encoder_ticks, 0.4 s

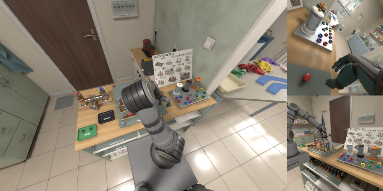R joints -44 33 -58 122 -9 52 115, 351 -147 925, 0 0 -100, -51 -86 0, 32, tips 13 17 104, 18 62 105, 3 62 105. Torso joints 579. Base. Head -19 51. Camera 12 135 1546, 60 -20 -78, -32 -95 0
1551,2426,1388,3440,1944,2635,3352,32,13,17,104,18,62,105,3,62,105,579,0,0,2048,1833,2628

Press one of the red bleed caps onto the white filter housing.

1600,2480,1435,3384,1975,2629,3335,32,13,18,105,17,61,105,3,61,105,579,0,0,2048,1834,2628
